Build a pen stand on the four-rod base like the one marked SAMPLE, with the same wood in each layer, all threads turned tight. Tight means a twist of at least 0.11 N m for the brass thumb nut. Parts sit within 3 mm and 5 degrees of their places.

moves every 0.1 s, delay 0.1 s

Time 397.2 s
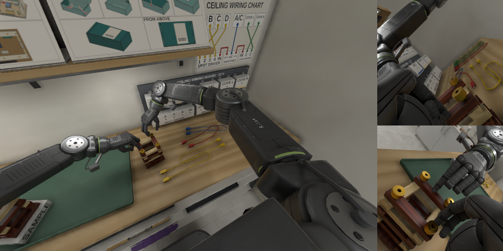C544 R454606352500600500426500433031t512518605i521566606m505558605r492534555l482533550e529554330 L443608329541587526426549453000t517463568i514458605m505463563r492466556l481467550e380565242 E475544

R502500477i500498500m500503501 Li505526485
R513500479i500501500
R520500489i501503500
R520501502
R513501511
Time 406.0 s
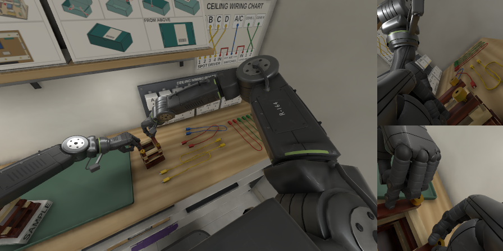C544 R454606346500600499411500546003t507530603i518539601m506553606r491536547l482535543e543533330 L443608329541587526426549453000t517463568i514458605m505463563r492466556l481467550e380565242 E475544

hold
hold
hold
R500501501500500500500
hold
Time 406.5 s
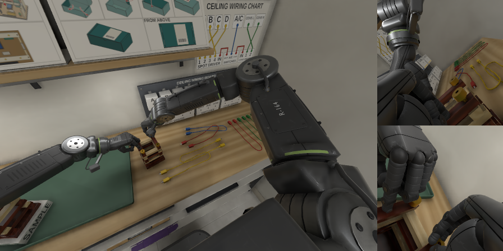C544 R453606346499600499413500549004t509530603i518539602m505553606r491536547l482535543e543533330 L443608329541587527426549453000t517463568i514458605m505463563r492466556l481467550e380565242 E475544

hold
hold
R499500500500500500500t511531483m499473483
hold
hold
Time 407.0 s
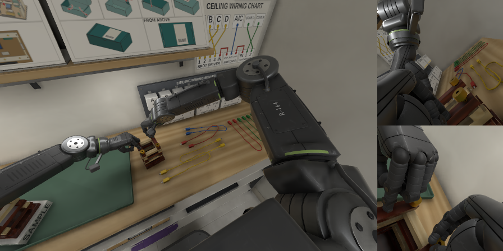C544 R453606345499600499413499549004t510530603i518540603m505553606r491536547l482535543e543533329 L443608329541587526426549453000t517463568i514459605m505463563r492466556l481467550e380565242 E475544

hold
Rt505522490i500498499m499480489
R501501500t495494502i499495498m500501500
Rt493485504i499495498m500512505
Rt494485503i499496498m500512504
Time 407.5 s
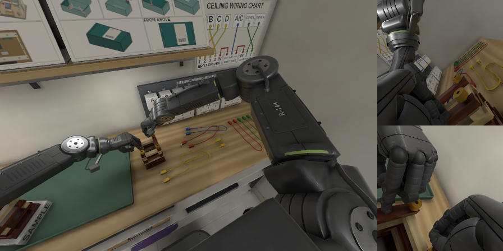C544 R453606345499600499413499549000t516541599i519547605m505543602r491536547l482535543e543533329 L443608329541587526426549453000t517463568i514459605m505463563r492466556l481467550e380565242 E475544

Rt495485503i500498499m500510503 L498515498
Rt496486503i500500499m500506501
Rt496480504i500506500m499507500r500500501l500500501
Rt496473505i501512501m500508500l500499503
Rt496470506i501512502m500504500r500498505
